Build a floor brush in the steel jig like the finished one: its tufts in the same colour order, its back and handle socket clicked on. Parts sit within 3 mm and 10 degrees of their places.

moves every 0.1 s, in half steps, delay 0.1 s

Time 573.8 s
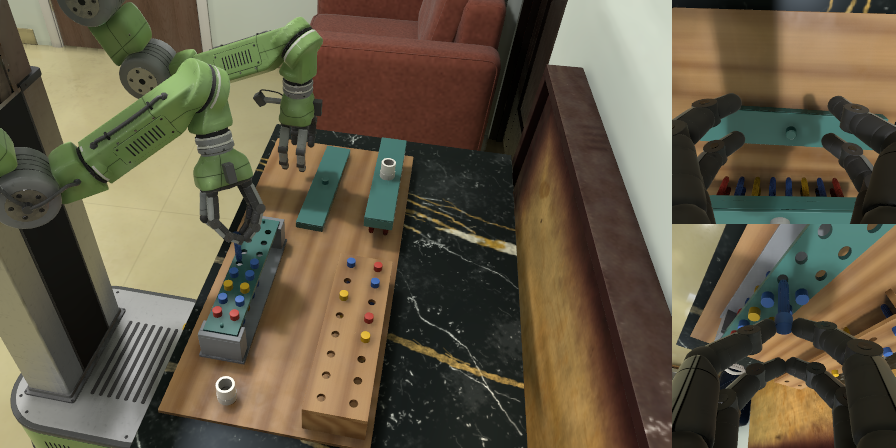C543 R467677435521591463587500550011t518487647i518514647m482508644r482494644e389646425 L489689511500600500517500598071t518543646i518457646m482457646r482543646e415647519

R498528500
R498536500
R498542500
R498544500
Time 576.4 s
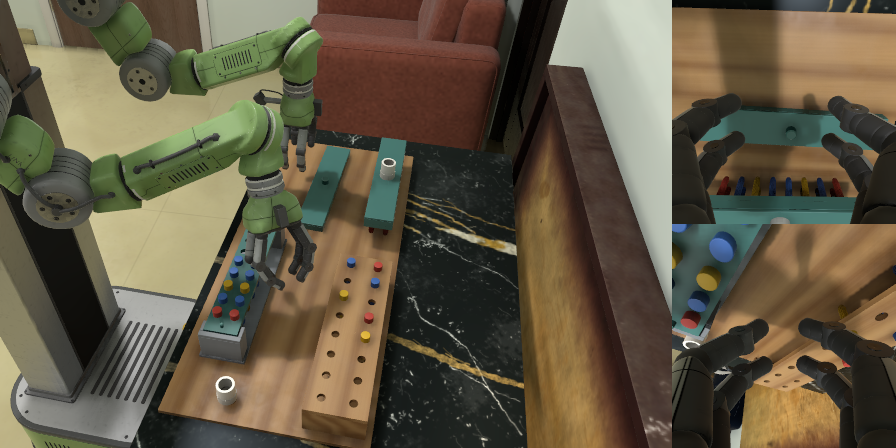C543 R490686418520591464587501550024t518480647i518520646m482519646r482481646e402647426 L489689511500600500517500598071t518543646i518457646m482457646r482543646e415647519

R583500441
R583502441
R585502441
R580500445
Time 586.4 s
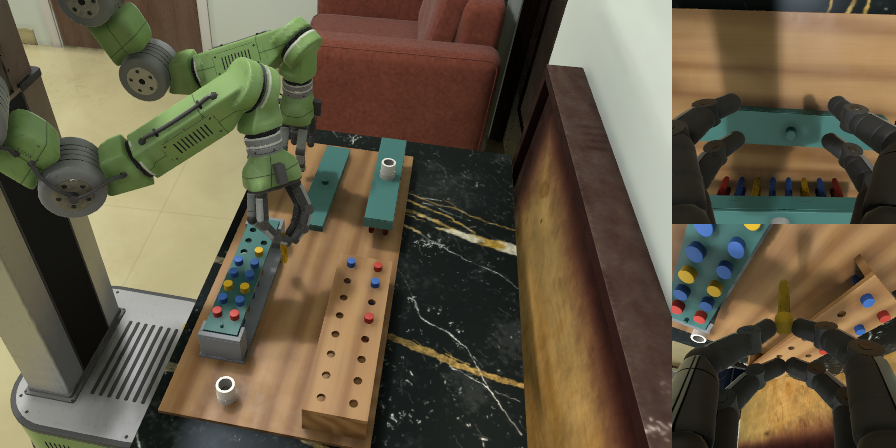C543 R485674433522591464587499550011t518487647i518514646m482508644r482494644e404645430 L488689511500600500517500598071t518543646i518457646m482457646r482543646e415647519

R422504540
R442512529
R465520516
R483516507
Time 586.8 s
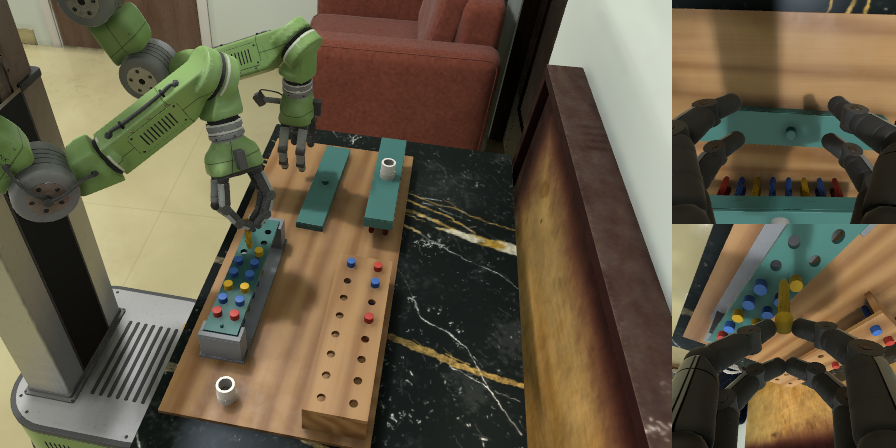C543 R470675441522590463586499550011t518487647i518514646m482508644r482494644e394645428 L488689511500600500517500598071t518543646i518457646m482457646r482543646e415647519

hold
hold
hold
R496506497
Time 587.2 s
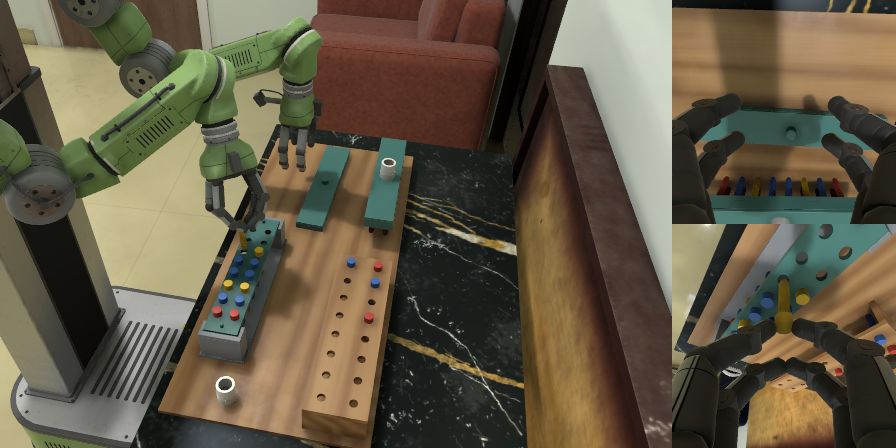C543 R468677442521591463587500550011t518487647i518514646m482508644r482494644e393646427 L489689511500600500517500598071t518543646i518457646m482457646r482543646e415647519

R498516498
R498526498
R498536500
R500542502
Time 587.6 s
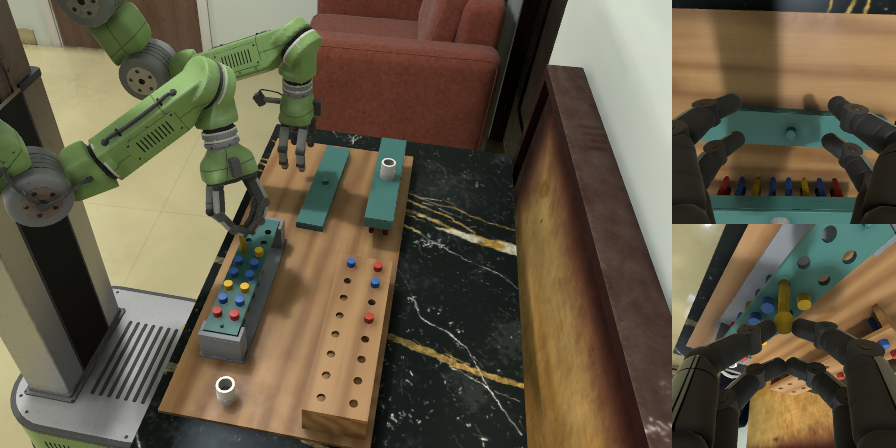C543 R468680441521591463587500550011t518487647i518514646m482508644r482494644e392647427 L488689511500600500517500598071t518543646i518457646m482457646r482543646e415647519

R500544502
R498536500
R496526499
R496514499
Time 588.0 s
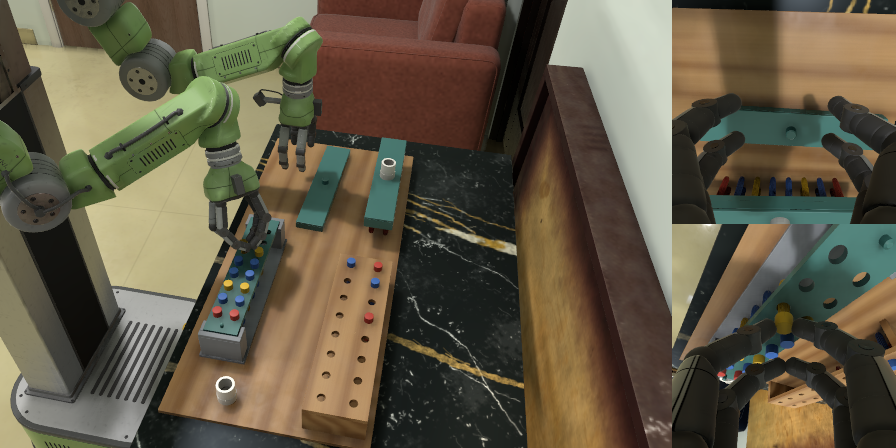C543 R468690442521591463587500550011t518487647i518514646m482508644r482494644e391649426 L489689511500600500517500598071t518543646i518457646m482457646r482543646e415647519

R498504500
hold
hold
R498500500t500505498i500493498
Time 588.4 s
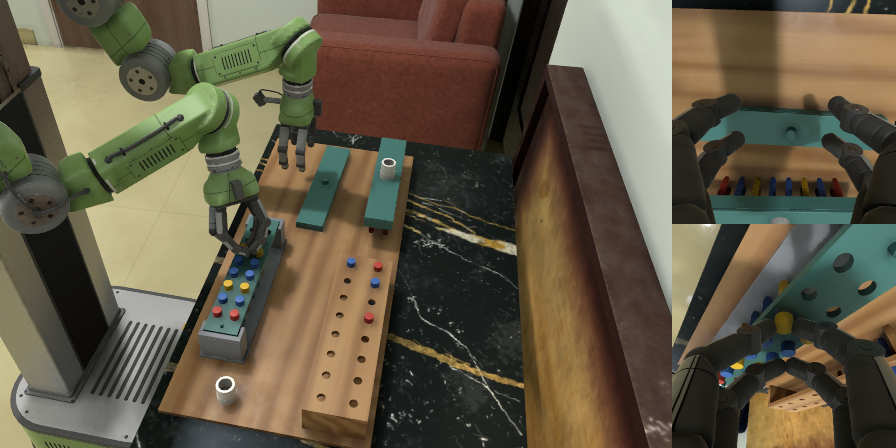C543 R468692442521591463587500550011t518487647i518514646m482508644r482494644e390649426 L488689511500600500517500598071t518543646i518457646m482457646r482543646e415647519

R498502500t500502499i500497499m500499500r500501500
Rt500499500i500501500m500501500r500499500
Ri500501500m500502500r500498500
Rt500498500i500502500m500502500r500498500
R500492498t500497500i500502500m500503500r500497500
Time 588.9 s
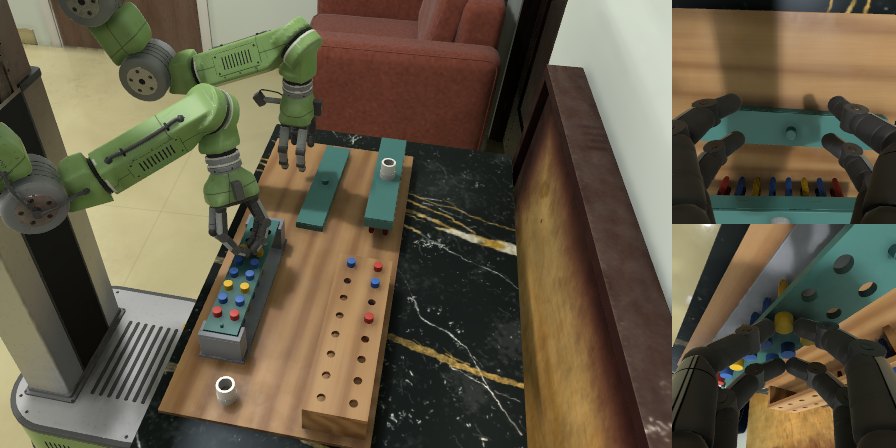C543 R468692442521591463587500550014t518486647i518516647m482509644r482493644e390649426 L488689511500600500517500598071t518543646i518457646m482457646r482543646e415647519

R504472499t500495500i500505500m500505501r500493501
R513456496i500503500m500507502r500491502
R543466487m500507502r500491502
R575486478
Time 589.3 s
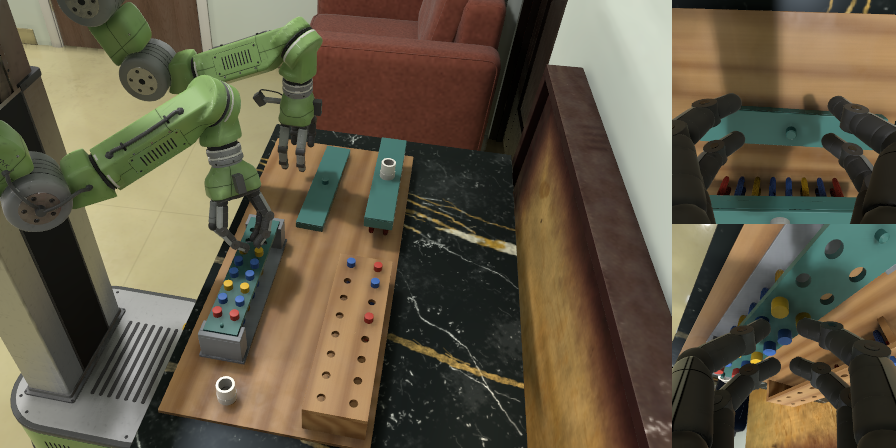C543 R470687441521591464587500550022t518481647i518519647m482513645r482487645e392649427 L488689511500600500517500598071t518543646i518457646m482457646r482543646e415647519

R596498474m500504501r500496501
R602500471
R605500469
R605502469
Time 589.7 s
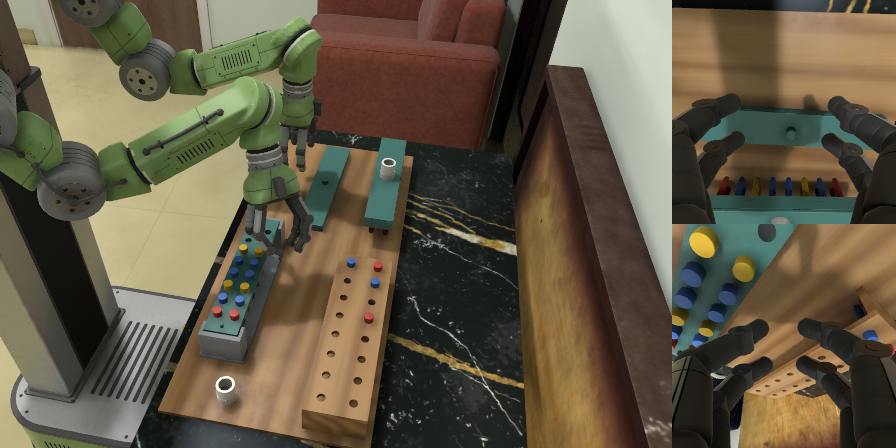C543 R489685436520591463587501550023t518480647i518519647m482519646r482481646e407646431 L489689511500600500517500598071t518543646i518457646m482457646r482543646e415647519

R604500471
R604500471
R600500472
R592502473
